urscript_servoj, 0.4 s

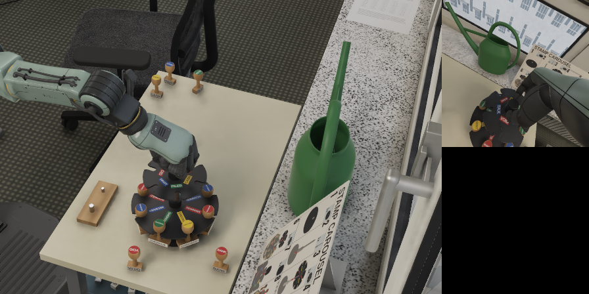R joints 1 7 100 18 -72 -10, 608 80 937, -4 20 -98, 98 21 0, 18, tips 19 30 149, 20 83 150, 8 52 87, -13 48 79. Torso joints 785. Camera 1156 -827 2032, -31 64 -70, 88 47 4
servoj([0.0223, 0.1143, 1.7383, 0.3160, -1.2567, -0.1663])
rq_move(214)
set_thumb([0.019, 0.030, 0.149])
set_index([0.020, 0.083, 0.150])
set_middle([0.008, 0.052, 0.087])
set_ring([-0.013, 0.048, 0.079])
set_torso([0.785])

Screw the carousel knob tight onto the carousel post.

servoj([0.1009, 0.2556, 1.5503, 0.5759, -1.4566, -0.6832])
rq_move(213)
set_thumb([0.019, 0.029, 0.149])
set_middle([0.008, 0.053, 0.089])
